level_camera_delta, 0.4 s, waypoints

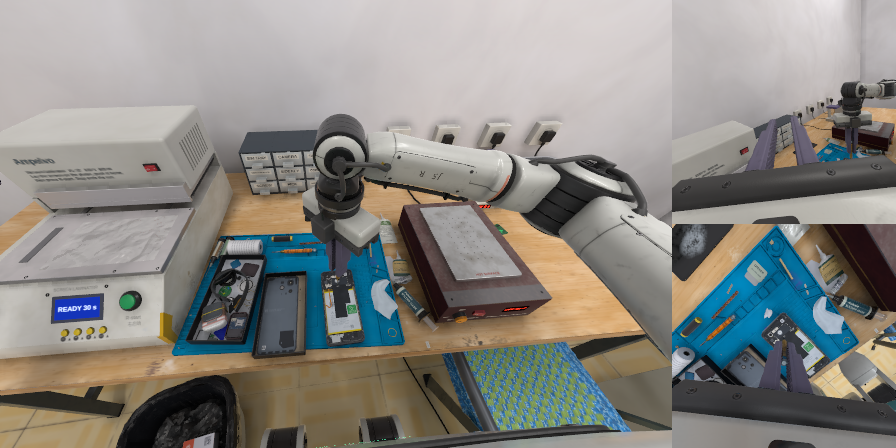R 4 388 257, -1 100 0, 70 1 -72, 9. L -370 125 195, 62 -1 79, 79 0 -62, 24. Base. Head -5 46. Camera 480, 0 72 70, 100 0 0

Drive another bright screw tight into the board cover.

R500502500499574500491 L500500500
